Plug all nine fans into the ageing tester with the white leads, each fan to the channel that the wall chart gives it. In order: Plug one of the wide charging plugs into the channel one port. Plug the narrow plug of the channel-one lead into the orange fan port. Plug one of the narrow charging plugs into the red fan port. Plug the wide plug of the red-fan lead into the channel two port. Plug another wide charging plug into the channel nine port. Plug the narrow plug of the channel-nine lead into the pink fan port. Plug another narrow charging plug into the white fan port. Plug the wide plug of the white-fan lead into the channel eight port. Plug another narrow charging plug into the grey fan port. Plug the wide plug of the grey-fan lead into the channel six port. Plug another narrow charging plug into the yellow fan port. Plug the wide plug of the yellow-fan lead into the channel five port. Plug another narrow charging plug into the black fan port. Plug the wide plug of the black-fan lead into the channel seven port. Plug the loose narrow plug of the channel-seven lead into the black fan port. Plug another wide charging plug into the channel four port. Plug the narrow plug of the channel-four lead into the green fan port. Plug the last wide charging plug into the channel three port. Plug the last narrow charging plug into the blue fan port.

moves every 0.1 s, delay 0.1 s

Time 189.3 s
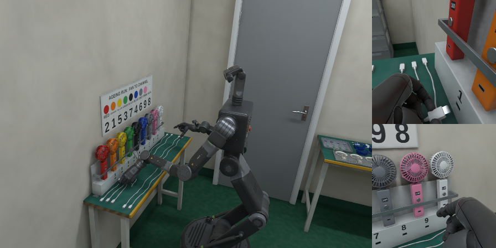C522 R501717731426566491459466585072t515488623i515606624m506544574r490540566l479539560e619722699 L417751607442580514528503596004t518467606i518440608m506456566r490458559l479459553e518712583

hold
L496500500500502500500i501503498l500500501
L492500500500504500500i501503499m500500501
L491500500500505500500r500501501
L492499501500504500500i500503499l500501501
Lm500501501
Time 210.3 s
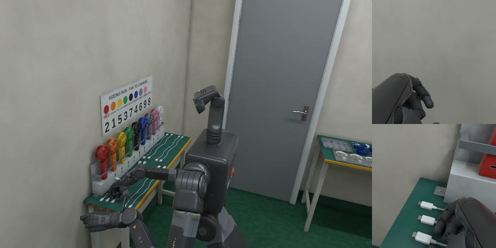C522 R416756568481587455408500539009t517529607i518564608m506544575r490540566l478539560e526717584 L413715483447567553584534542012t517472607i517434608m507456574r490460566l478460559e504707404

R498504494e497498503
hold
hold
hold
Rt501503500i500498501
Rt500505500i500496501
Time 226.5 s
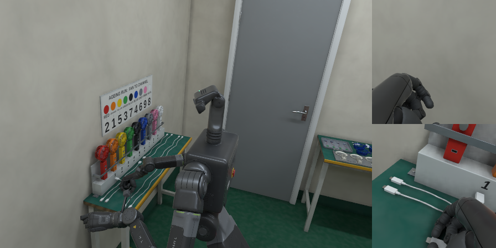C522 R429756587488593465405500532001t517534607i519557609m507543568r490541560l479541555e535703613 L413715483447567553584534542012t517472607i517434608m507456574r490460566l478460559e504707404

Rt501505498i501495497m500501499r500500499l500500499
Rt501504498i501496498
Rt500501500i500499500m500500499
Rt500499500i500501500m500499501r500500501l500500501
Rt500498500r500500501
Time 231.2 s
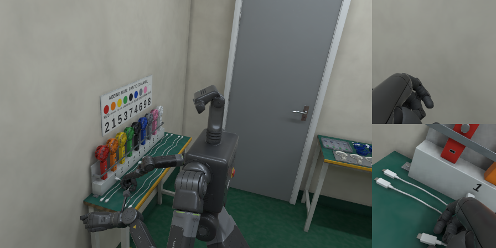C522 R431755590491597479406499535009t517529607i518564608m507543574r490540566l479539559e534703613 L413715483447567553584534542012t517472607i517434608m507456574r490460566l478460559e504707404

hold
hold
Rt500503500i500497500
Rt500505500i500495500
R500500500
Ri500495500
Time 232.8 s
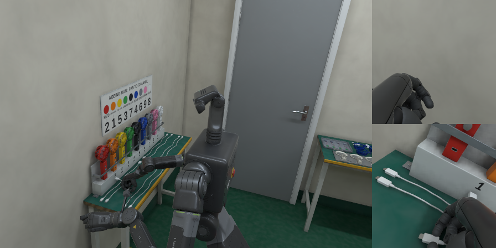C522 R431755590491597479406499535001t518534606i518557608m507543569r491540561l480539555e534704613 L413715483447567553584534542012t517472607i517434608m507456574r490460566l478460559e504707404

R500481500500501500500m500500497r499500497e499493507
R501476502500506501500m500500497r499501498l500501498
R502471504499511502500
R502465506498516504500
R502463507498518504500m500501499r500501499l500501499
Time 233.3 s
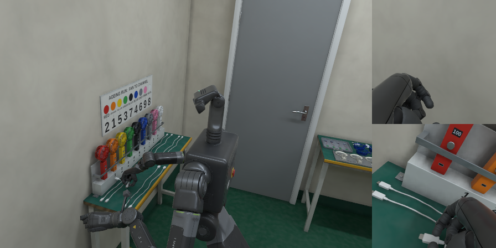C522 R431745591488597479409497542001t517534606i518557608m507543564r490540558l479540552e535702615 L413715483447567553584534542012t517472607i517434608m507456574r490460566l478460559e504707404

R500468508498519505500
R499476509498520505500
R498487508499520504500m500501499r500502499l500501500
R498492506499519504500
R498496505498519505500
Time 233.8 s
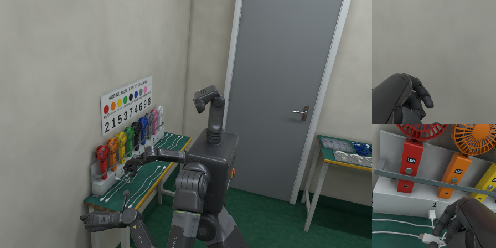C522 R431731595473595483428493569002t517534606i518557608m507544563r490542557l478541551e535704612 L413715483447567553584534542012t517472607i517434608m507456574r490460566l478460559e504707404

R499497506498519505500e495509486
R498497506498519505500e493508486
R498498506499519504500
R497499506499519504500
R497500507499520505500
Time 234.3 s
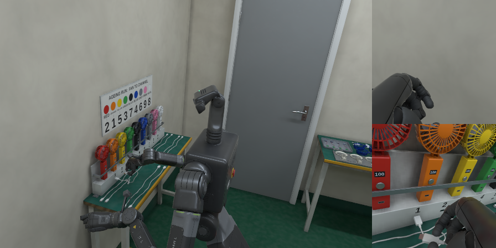C522 R429729598461592491456490589002t517534606i518557608m507545562r490543556l478542551e532709604 L413715483447567553584534542012t517472607i517434608m507456574r490460566l478460559e504707404

R497500507498520505500
R497500507498519505500
R497500506498519504500
R497500506499519504500e486503484
R497500506499519505500e485501485
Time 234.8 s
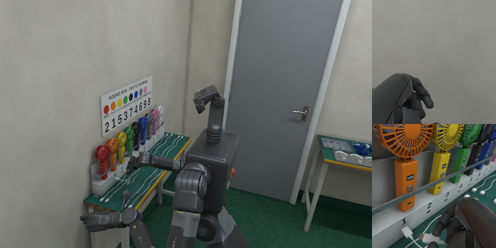C522 R428729602452588502489491599002t517534606i518557608m507545562r490543556l478542551e527713595 L413715483447567553584534542012t517472607i517434608m507456574r490460566l478460559e504707404

R496500506499519505500e485501485
R496501506498519505500
R494503507498518504500
R488506512498516504500
R483510516499515503500
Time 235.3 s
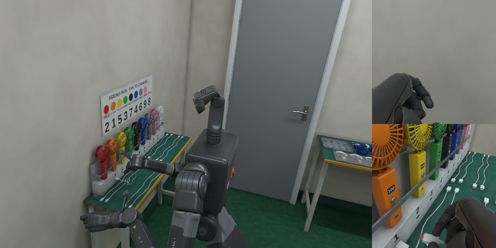C522 R425730605448584517522494597002t517534606i518557608m507545562r490543556l478542551e519714587 L413716483447567553584534542012t517472607i517434608m507456574r490460566l478460559e504707404

R484510514499512503500
R489508509499508502500
R495504505500504501500
hold
hold
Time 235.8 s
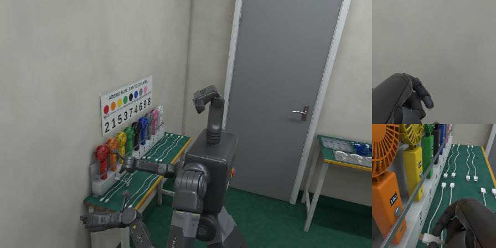C522 R419734611449582525540497592002t517534606i518557608m507545562r490543556l478542551e511711582 L412716483447567553584534542012t517472607i517434608m507456574r490460566l478460559e504707404

hold
hold
R496499502t502508496i502491495m500500501
R492499504499500499500t502514493i503486491m500500502r500500501
R488498506499500497500t503519490i504482488m500500501
R488499507499499497500t502519489r499500500
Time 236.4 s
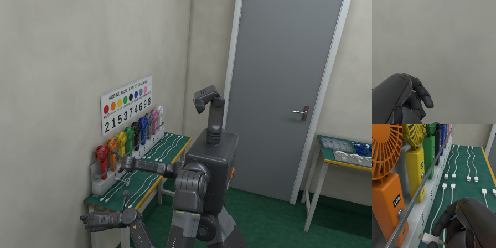C522 R417734612449582525540497592002t518534606i519557608m507545563r490543556l478542551e509710582 L413715483447567553584534542012t517472607i517434608m507456574r490460566l478460559e504707404

R489498506499499498500t502520488i504481487m500500499
R492499505
hold
hold
R501499501500500500500
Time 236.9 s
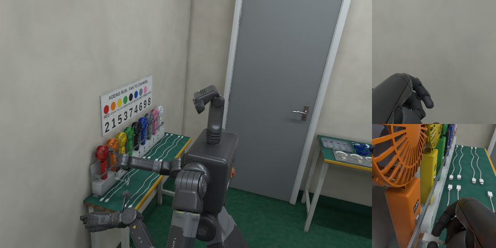C522 R413734614452584523539497592001t518535606i518557608m507545563r489543557l478542551e504706582 L412716483447567553584534542012t517472607i517434608m507456574r490460566l478460559e504707404

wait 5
R501499501
hold
hold
hold
R499499500
R498500500
R497499500
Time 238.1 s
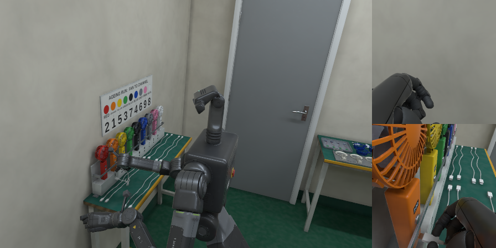C522 R413734614452584523539497592001t518535606i518557608m507545563r489543557l478542551e504706582 L413716483447567553584534542012t517472607i517434608m507456574r490460566l478460559e504707404

R498499501
R498499501
hold
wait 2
R499499501499500500500
R497499501497502501500
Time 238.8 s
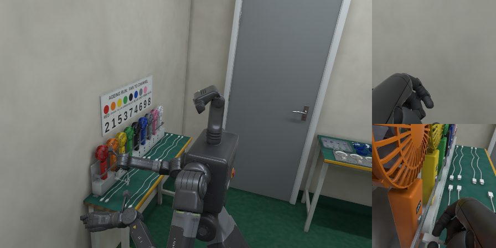C522 R412734614452584523539497592001t518535606i518557608m507545563r489543557l478542551e503706582 L413715483447567553584534542012t517472607i517434608m507456574r490460566l478460559e504707404

R495499501495503502500
R494499502494504502500
R493498502494503502500
Rt504518490r500501499
R495498502498501501500
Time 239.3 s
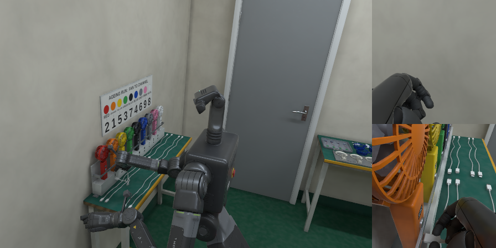C522 R411734614451585519544505590001t516536605i518558609m507545563r489543556l478542551e501704581 L413715483447566553584534542012t517472607i517434608m507456574r490460566l478460559e504707404

hold
hold
R494498502500501501500
R492498502500503502500
R491498503500504502500
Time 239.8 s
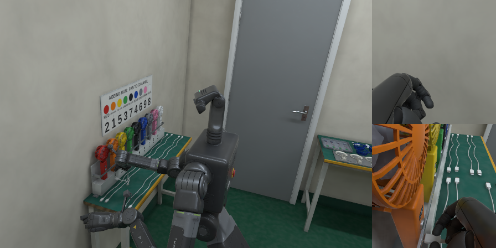C522 R411734615451585519546506589001t515536605i518558609m507545563r489543556l478542551e500704581 L413715483447566553584534542012t517472607i517434608m507456574r490460566l478460559e504707404

R491498503500504502500
hold
hold
hold
R494497503
hold
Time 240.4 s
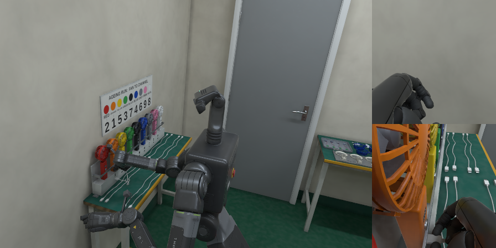C522 R410734615450584521549507587000t514536605i518558609m507545563r489543556l478542551e498703580 L413715483447566553584534542012t517472607i517434608m507456574r490460566l478460559e504707404

R496498502501498500500
R499498501502496500500e505502506
R502498500502494500500t506519489
R503498499502495500500
hold
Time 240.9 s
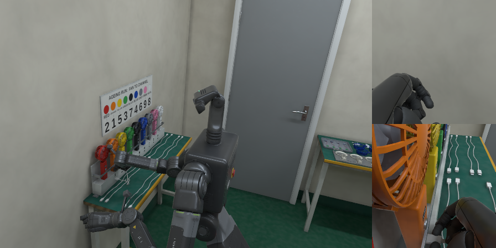C522 R410734615449584521545505589000t515536605i518558609m507545563r489543556l478542551e500704582 L412715483447567553584534542012t517472607i517434608m507456574r490460566l478460559e504707404

R501499500501499500500
R500498500
hold
hold
Rt503514492i503484490
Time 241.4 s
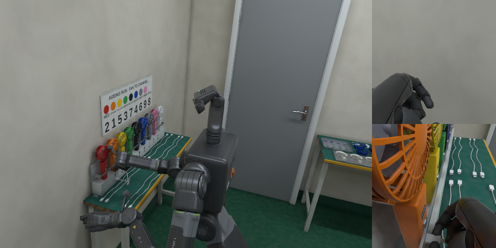C522 R410734615449584521543504590000t516536606i518558609m507545563r489543556l478542551e501704582 L412716483447567553584534542012t517472607i517434608m507456574r490460566l478460559e504707404

Rt501505498i501494497
Rt500499500i499500500
Rt500498500i499501500
Rt500498500i500502499
Rt500498500i500502499
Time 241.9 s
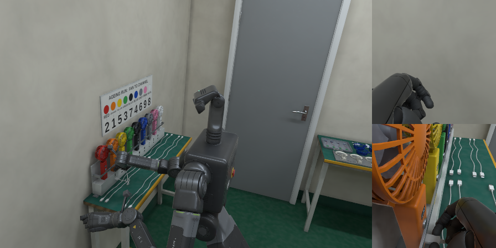C522 R410733615449583521543504590003t515534606i518559609m507545563r489543556l478542551e501704582 L413716483447567553584534542012t517472607i517434608m507456574r490460566l478460559e504707404

Rt500495500i499506499m500499502r500499501l500499501
R501500501t501492500i499510499m500499505r500500503l500500503
Rt501494500i499507499m500498507r500499504l500499504
Ri500503500m500499507r501497505l501497504
R502499500500499500500t501499501m500500506r500498505l501498505
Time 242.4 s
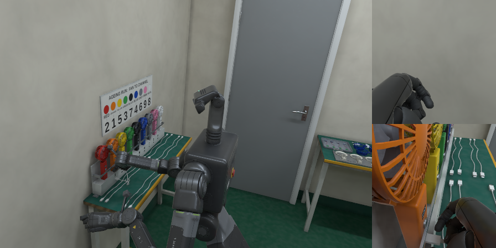C522 R410733615449583521543504590015t516527606i517569608m507543568r490543559l478541554e501704582 L413716483447567553584534542012t517472607i517434608m507456574r490460566l478460559e504707404

R507497499501497500500i500499500r500499504
R514494496502495501500r500500503
R522491494503493503500r500500502l500500502
R527489492504490503500
R529488492503487501500m500500501r500500501
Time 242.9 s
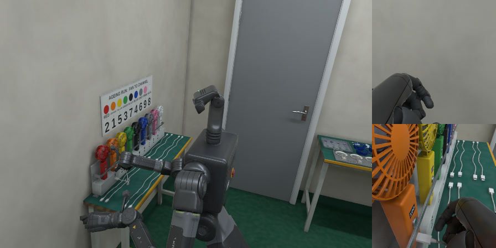C522 R414731613446582520537502593015t517526607i517568608m507543573r490540565l478539559e508708584 L412716483447567553584534542012t517472607i517434608m507456574r490460566l478460559e504707404

R529489492501483499500l501500500e537511520
R529490491500481497500e537507523
R528491489499480497500e536504522
R523493486499480496500e531502519
R516495484500480496500
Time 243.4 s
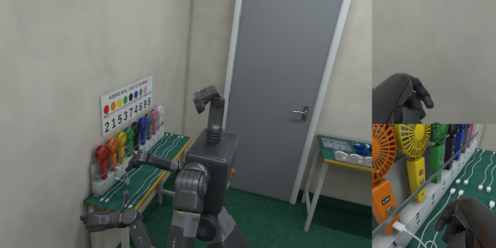C522 R429726607444583506509499600015t517526607i517568608m507543574r490540566l479539560e526714593 L413715483447567553584534542012t517472607i517434608m507456574r490460566l478460559e504707404

R510498483501479496500
R505499483501480495500
R501501483502480495500
R498502482502480495500
R496503480502480495500
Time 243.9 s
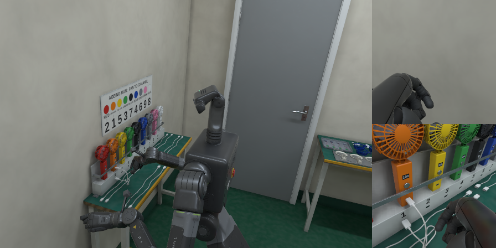C522 R434725598452587489474498597015t517526607i517568608m507543574r490540566l479539560e535713600 L413715483447567553584534542012t517472607i517434608m507456574r490460566l478460559e504707404

R495503479502480495500e498493511
R495503479502480495500e496492511
R495504478501480495500e495493509
R495504478501480495500e493494506
R495503478502480495500e492493506
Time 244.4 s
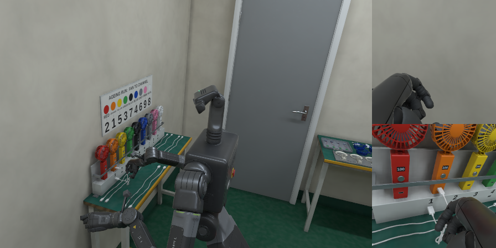C522 R432727587466591477442499582015t517526607i517568608m507543574r490540566l479539560e533710604 L413715483447567553584534542012t517472607i517434608m507456574r490460566l478460559e504707404

R495503478502480496500
R494503478502480495500
R495504478502480495500
R494503478502481495500
R495504479501481496500
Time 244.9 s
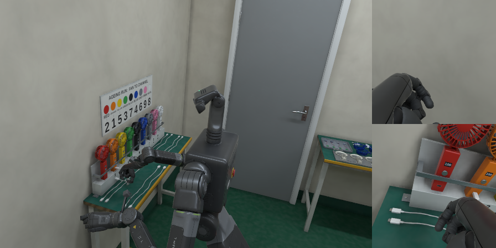C522 R430729575483595472418502557015t517526607i517568608m507543574r490540566l479539560e528706607 L413715483447567553584534542012t517472607i517434608m507456574r490460566l478460559e504707404

R495503480501482496500
R497501485501487497500
R498501490501491498500
R499500496
hold
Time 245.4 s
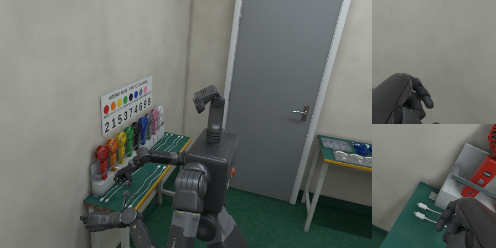C522 R429731566497596472406507534015t517526607i517568608m507543574r490540566l479539560e522704606 L413716483447567553584534542012t517472607i517434608m507456574r490460566l478460559e504707404

R500499500500500500500
hold
hold
R496504503t499494500i499505500
R490509504t499490501i499511501
R482517507t497485509i498515509
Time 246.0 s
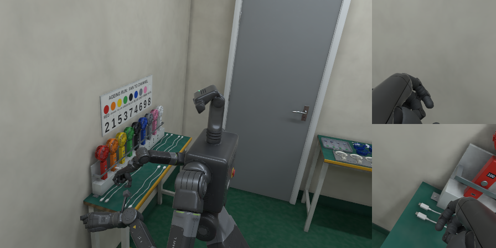C522 R428732566497596472406507533020t516522607i517571608m507543574r490540566l479539560e521704606 L413715483447567553584534542012t517472607i517434608m507456574r490460566l478460559e504707404

R476522508t499486514i499517517
R478521508t501483515i500514515
R485514505t501482509i500515507
R493506503t501488503i500509501
Rt499495500i500505499
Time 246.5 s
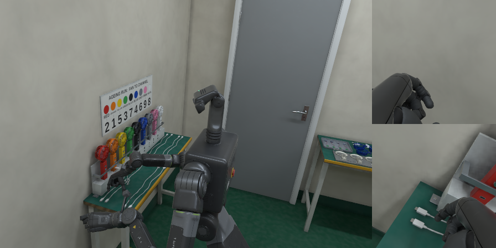C522 R418741570498596472406507532060t516496625i515599626m507543574r490540566l479539560e517704602 L412716483447567553584534542012t517472607i517434608m507456574r490460566l478460559e504707404

Rt499498500
Ri500503499
hold
R500502499
R498506496
R497512492
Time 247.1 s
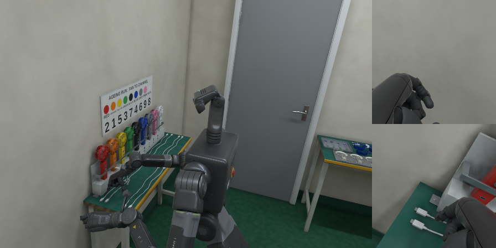C522 R418742569497596472406507532063t515492624i515597626m507543574r490540566l479539560e516704602 L413715483447567553584534542012t517472607i517434608m507456574r490460566l478460559e504707404

R496516488
R497518488
R498516493
R504513497
R512507496e509503503
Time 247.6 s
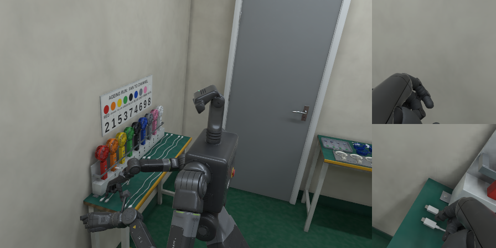C522 R416749565497596472406507532063t515493624i515598626m507543574r490540566l479539560e515706597 L413716483447567553584534542012t517472607i517434608m507456574r490460566l478460559e504707404

R516499498
R514489503i500502499
R509483507
R504482508i500503499
R501488506
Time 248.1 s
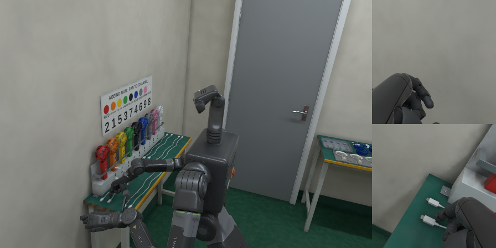C522 R422747565497596472406507533063t515492624i515598626m507543574r490540566l479539560e519707600 L413715483447567553584534542012t517472607i517434608m507456574r490460566l478460559e504707404

R500494503
hold
hold
R497500503t500502500i500502499
R493502506500500502500t500508500i500496499
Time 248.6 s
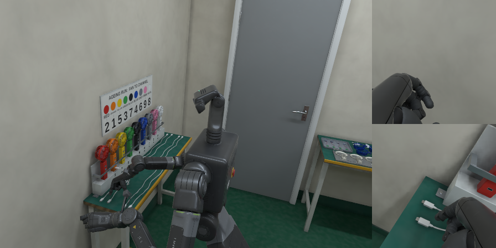C522 R422744566497596472406507532063t515493624i515598626m507543574r490540566l479539560e519706602 L413716483447567553584534542012t517472607i517434608m507456574r490460566l478460559e504707404

R486503511501500503500t500511499i500493499
R482504514502500504500t500511495i500493498
R483503513502500504500t500510489i500492490
R489503509501500503500t501512484i501488483
R495501505500500502500t501510487i501490485
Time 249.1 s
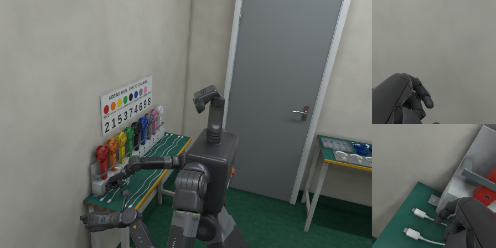C522 R415746572493596474405502532039t515510617i515585620m507543574r490540566l479539560e517705601 L413716483447567553584534542012t517472607i517434608m507456574r490460566l478460559e504707404

R498499502t501512492i501490491
Rt501510497i501490498
Rt501511499i501490499
Rt500501499i500499499
Rt500505498i501494497m500500498r500500498l500500498
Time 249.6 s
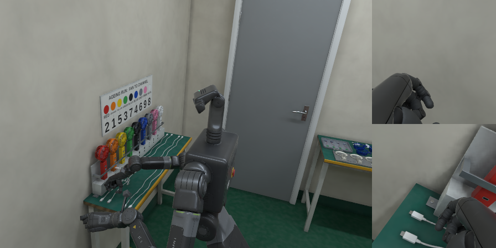C522 R414746572491596474405500532014t517526606i517568608m507543574r490540566l479539560e516705601 L413715483447567553584534542012t517472607i517434608m507456574r490460566l478460559e504707404

Rt500496500i501496500m499500500r500499500l500499500
Rt500501501r500500501l500500501
Rt501502501i500499502m500500501l500500501
R500500500
R499502499498500501500t500502499i500496499
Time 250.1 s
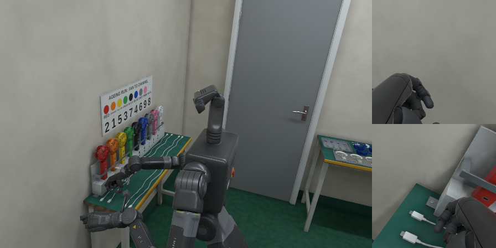C522 R414746572491596474405500532011t517528607i518564608m506543574r490540566l479539560e516705601 L413716483447567553584534542012t517472607i517434608m507456574r490460566l478460559e504707404

R498506496494500502500t500508496i501490495m500500497r500500497l500500498
R496510492489500504500t500501500i500501500m499500500r500500499l501500500
R494513490487499504500t500499501m500500501r500500501
R494513491488499504500l500500501
R495511493490500504500r500500501
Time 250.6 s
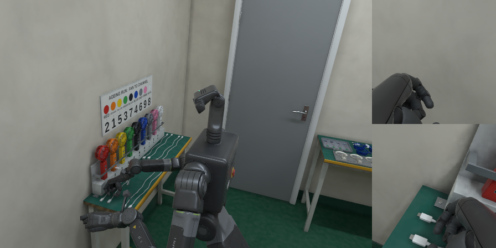C522 R412751569487591460405501532008t518531606i518563607m506543574r490540566l479539560e517706599 L413715483447567553584534542012t517472607i517434608m507456574r490460566l478460559e504707404

R498509495
R499508497
R500508498
R500509498
R500509499
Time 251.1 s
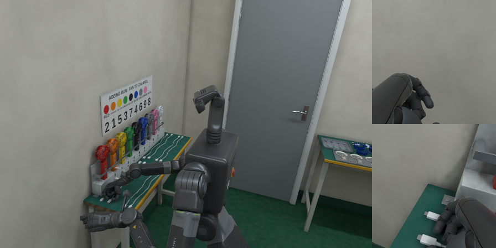C522 R410756566485588454405500532009t517530606i518564608m506543574r490540566l478539560e518708597 L413715483447567553584534542012t517472607i517434608m507456574r490460566l478460559e504707404

R500506499
R500503500
hold
hold
Rt500504501i500496501
hold
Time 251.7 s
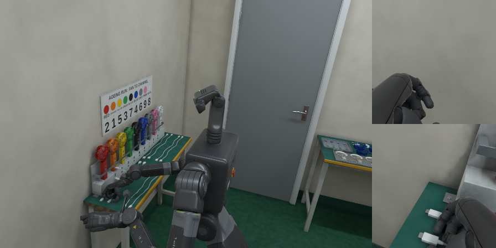C522 R410757566484588454405500532009t518530606i518564607m506543574r490540566l478539560e517708596 L413715483447567553584534542012t517472607i517434608m507456574r490460566l478460559e504707404

Ri500495500
Rt499503500i500495500
Ri500495500
Rt499501500i500500501
Rt500500499i501498499m500500499r500500499
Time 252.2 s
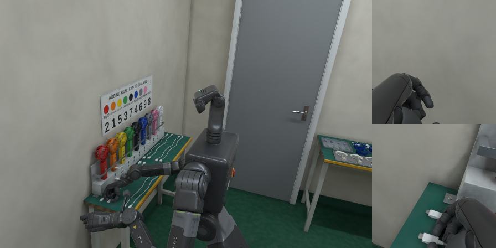C522 R410757565484588454405499532002t518534607i518558608m506543574r490540566l478539560e517708596 L413715483447567553584534542012t517472607i517434608m507456574r490460566l478460559e504707404

Rt500503498i501496498m500500497r500500497l501501498
Rt500505497i501494497
Rm500500497r500500497l501500497
Rt500506497i501493497m500500497r500500497l501500497
Rm500500497r500500497
R502501501m500500497r500500497l500500498
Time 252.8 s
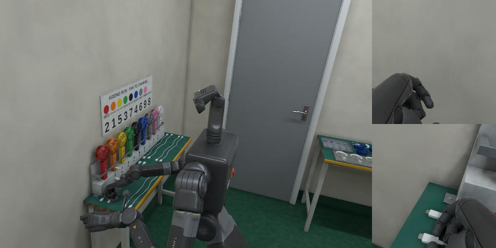C522 R410757565484588454405499532001t518534606i519558607m507543570r490540562l479539556e517708596 L413715483447567553584534542012t517472607i517434608m507456574r490460566l478460559e504707404

R502496501m500500497r500500497l500500498
R501490501
R501483501t500504499i501495498m500500497r500501497l500501498
R502478501500503500500t500502500i500497499
R506472502500508500500t500502499m500501499r499502499l500501499e507501506
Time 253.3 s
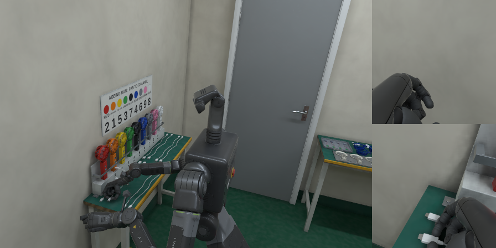C522 R410753566484588455405500532001t518534606i519558608m507544565r490541558l479540553e518708597 L413716483447567553584534542012t517472607i517434608m507456574r490460566l478460559e504707404

R510464502500513500500
R513457504500517500500i501497498m500501501r500501501
R513457506500519500500t500503499i501496498
R511465509500520500500t500504498i501495497m500500499r500501500
R508476509500520500500t501505498r500501499l500501499
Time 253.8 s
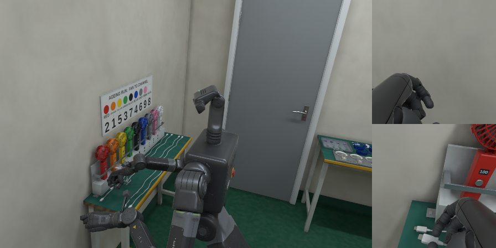C522 R416733568471588461419499558002t518534606i519557608m507545565r490542558l478541552e523711597 L413715483447566553584534542012t517472607i517434608m507456574r490460566l478460559e504707404

R505486508500520500500i501494497m500500498r499501498
R503493505500520500500t500506497i501493496
R502496505500520500500
R502497505501520500500t500507497
R502498506501520500500e493503484
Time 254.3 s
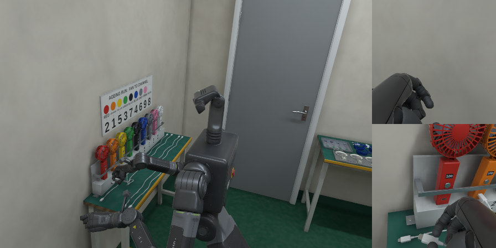C522 R417728572460587472441499581002t518534606i518557608m507545563r489543556l478542551e522714590 L413715483447567553584534542012t517472607i517434608m507456574r490460566l478460559e504707404

R502499507500520500500e490498493
R501499507500520500500i501493497e487493502
R501499508501520500500t500504499i501495498e485492503
R501499508501520500500t500503499i501496498m500500501e486495495
R501499508500520500500r500499501l501499501
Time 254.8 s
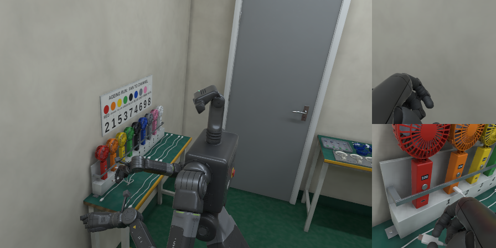C522 R417728576453587488472498596002t518534606i518557608m507545563r489543556l478542551e517712587 L413716483447567553584534542012t517472607i517434608m507456574r490460566l478460559e504707404

R501500507500520500500m500500502r500499502
R500500507501520500500l501499502
R500500506501519500500
R500500506500520501500
R499501507500520501500
